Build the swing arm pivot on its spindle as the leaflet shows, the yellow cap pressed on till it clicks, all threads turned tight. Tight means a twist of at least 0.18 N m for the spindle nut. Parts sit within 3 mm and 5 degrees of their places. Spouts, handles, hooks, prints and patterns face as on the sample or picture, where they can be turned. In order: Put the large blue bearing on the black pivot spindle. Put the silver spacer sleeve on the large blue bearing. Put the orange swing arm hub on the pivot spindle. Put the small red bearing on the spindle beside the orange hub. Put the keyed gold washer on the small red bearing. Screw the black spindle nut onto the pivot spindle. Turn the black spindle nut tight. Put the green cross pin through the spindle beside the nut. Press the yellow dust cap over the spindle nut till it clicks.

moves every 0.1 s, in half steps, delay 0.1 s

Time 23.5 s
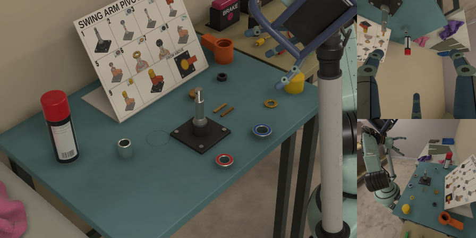C538 R545677531415553496477456413142t500418647i571541647m429541647e604687610

R500508504501500492500t500505500i495497500m505497500
R503514510503500484500t500512500i490494500m510494500
R507520514500500478500t500511500i490494500m510494500
R507524514500498476500t500509499i491495499m509495499
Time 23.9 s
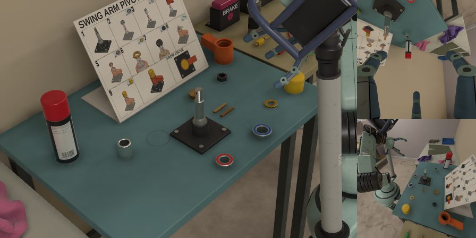C538 R545679532420559497474459413129t500427647i563536647m437536647e614685609

R507526514500498476500t500506500i491495500m509495500
R507524512498498476500t500505500i490495500m510495500
R505522512496498478500t500506500i490494500m510494500
R505520512496498478500t500507500i490494500m510494500
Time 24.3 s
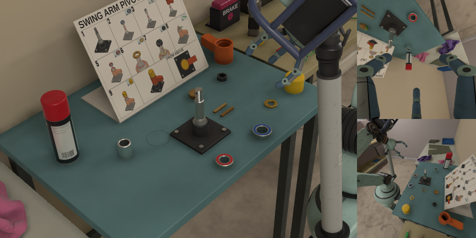C538 R546685535432573495468464413106t500436647i551530647m449530647e648678592

R505522512496498478500t500508500i490494500m510494500
R503526512494498474500t500508500i491495500m509495500
R503530514492496473500t500508500i496498500m504498500
R503530514492496471500t500509500i497498500m503498500
